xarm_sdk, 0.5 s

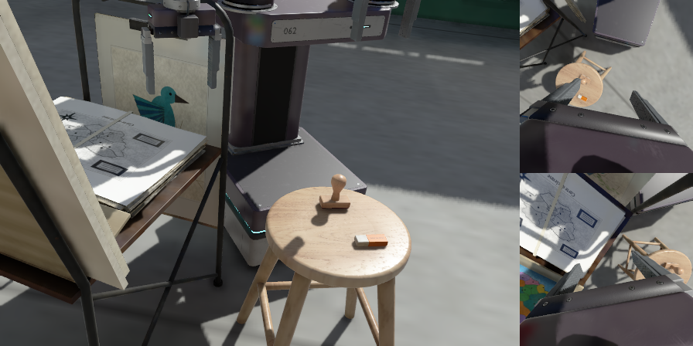R 317 -435 683, 1 -1 -100, 0 100 -1, 110. L 402 -51 788, 0 0 -100, 0 100 0, 110. Camera 1147 -694 1035, -75 40 -53, 43 90 8
right.set_servo_cartesian([317.0, -435.0, 682.8, -179.6, 0.4, -179.9])
right.set_gripper_position(850)
left.set_servo_cartesian([402.0, -50.6, 787.9, 180.0, -0.1, 180.0])
left.set_gripper_position(850)

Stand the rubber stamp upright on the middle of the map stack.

right.set_servo_cartesian([362.9, -352.9, 653.8, -177.4, 4.2, -177.3])
left.set_servo_cartesian([400.6, 25.9, 788.5, 180.0, 0.3, 179.9])
